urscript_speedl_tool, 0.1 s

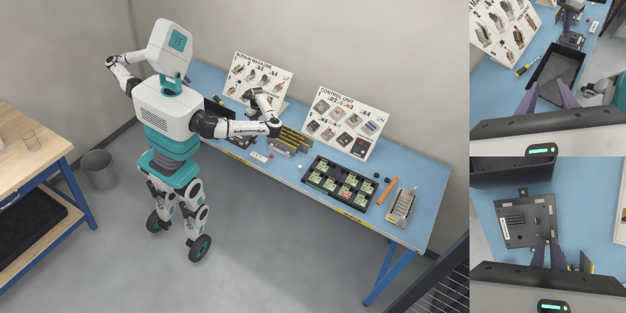R 170 1446 1545, 0 100 0, 75 0 67, 13. L -223 1254 1695, 58 82 0, 0 0 -100, 48. Base. Camera 1505, 3 74 67, 100 -4 0

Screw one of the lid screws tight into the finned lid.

speedl(in_tool([0.000, 0.000, 0.000, -0.01, 0.01, -2.14]), a=5) # right
rq_move(229) # right
speedl(in_tool([0.000, 0.000, 0.000, 0.00, 0.00, 0.00]), a=5) # left
rq_move(160) # left
set_base([0.000, 0.000, 0.00])
